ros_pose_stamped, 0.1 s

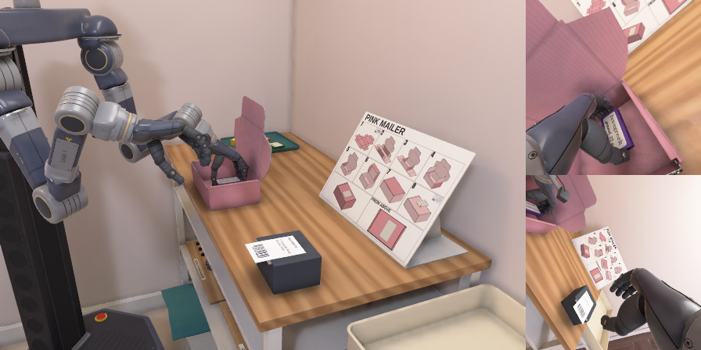R 551 -217 1107, 57 0 -82, 53 76 37, 47, tips 15 16 124, 21 78 126, 4 78 126, -13 78 122, -28 81 109. L 490 182 910, -1 0 -100, -82 -57 0, 74, tips 15 -1 124, 21 -90 125, 4 -90 125, -12 -90 121, -27 -87 109. Base. Camera 895 -950 1419, -23 90 -38, 97 25 0
right_pose: {position: {x: 0.5510, y: -0.2173, z: 1.1073}, orientation: {x: 0.328, y: 0.896, z: 0.104, w: 0.283}}
right_gripper: {position: 0.0468}
right_thumb: {thumb_x: 0.0146, thumb_y: 0.0161, thumb_z: 0.1244}
right_index: {index_x: 0.0206, index_y: 0.0780, index_z: 0.1259}
right_middle: {middle_x: 0.0035, middle_y: 0.0777, middle_z: 0.1256}
right_ring: {ring_x: -0.0125, ring_y: 0.0783, ring_z: 0.1216}
right_little: {little_x: -0.0276, little_y: 0.0805, little_z: 0.1090}
left_pose: {position: {x: 0.4898, y: 0.1824, z: 0.9101}, orientation: {x: 0.887, y: -0.461, z: -0.004, w: 0.001}}
left_gripper: {position: 0.0741}
left_thumb: {thumb_x: 0.0151, thumb_y: -0.0010, thumb_z: 0.1245}
left_index: {index_x: 0.0213, index_y: -0.0899, index_z: 0.1254}
left_middle: {middle_x: 0.0043, middle_y: -0.0902, middle_z: 0.1253}
left_ring: {ring_x: -0.0123, ring_y: -0.0901, ring_z: 0.1214}
left_little: {little_x: -0.0273, little_y: -0.0873, little_z: 0.1091}
base: {forward: 0.0000, left: 0.0000, turn_left: 0.000}

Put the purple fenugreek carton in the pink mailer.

right_pose: {position: {x: 0.5508, y: -0.2173, z: 1.1074}, orientation: {x: 0.328, y: 0.896, z: 0.104, w: 0.283}}
right_gripper: {position: 0.0467}
right_thumb: {thumb_x: 0.0146, thumb_y: 0.0162, thumb_z: 0.1244}
right_index: {index_x: 0.0205, index_y: 0.0782, index_z: 0.1259}
right_middle: {middle_x: 0.0036, middle_y: 0.0778, middle_z: 0.1255}
right_little: {little_x: -0.0276, little_y: 0.0803, little_z: 0.1088}
left_pose: {position: {x: 0.4903, y: 0.1832, z: 0.8817}, orientation: {x: 0.887, y: -0.461, z: -0.002, w: 0.000}}
left_gripper: {position: 0.0594}
left_thumb: {thumb_x: 0.0161, thumb_y: -0.0240, thumb_z: 0.1235}
left_index: {index_x: 0.0210, index_y: -0.0776, index_z: 0.1256}
left_middle: {middle_x: 0.0038, middle_y: -0.0837, middle_z: 0.1243}
left_ring: {ring_x: -0.0128, ring_y: -0.0864, ring_z: 0.1215}
left_little: {little_x: -0.0274, little_y: -0.0873, little_z: 0.1097}
base: {forward: 0.0000, left: -0.0001, turn_left: 0.000}
